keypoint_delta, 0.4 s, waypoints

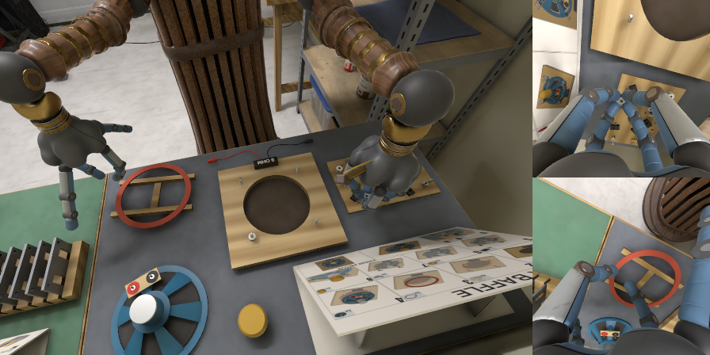R -429 527 373, 0 100 0, 99 0 -13, 24, tips 0 -22 179, 146 0 158, 0 22 178, -146 0 158. L 220 545 309, 0 100 0, -95 1 30, 13, tips 0 16 178, 16 0 178, 0 -16 178, -16 0 178. Base. Camera 621, -3 83 56, 100 4 0

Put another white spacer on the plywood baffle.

R500500500504501499495501500i500500500m500500500r500500500 L377485453511500496487501504t500496498i493500496m500507497r507500496 B500500500
